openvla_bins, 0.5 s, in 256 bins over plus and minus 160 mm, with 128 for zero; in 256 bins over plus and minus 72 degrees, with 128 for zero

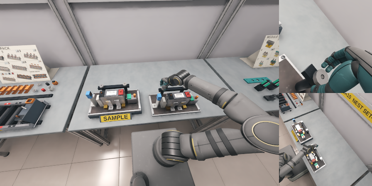R 172 -39 675, -1 62 78, -23 -77 60, 40, tips 12 13 104, 18 65 105, 3 65 106. Base. Head -6 53. Camera 633, 0 -61 -80

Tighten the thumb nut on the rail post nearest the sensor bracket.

128 129 128 130 65 48 127 128 128 128 128 128 128 128 128 128 128 128 128 128 128
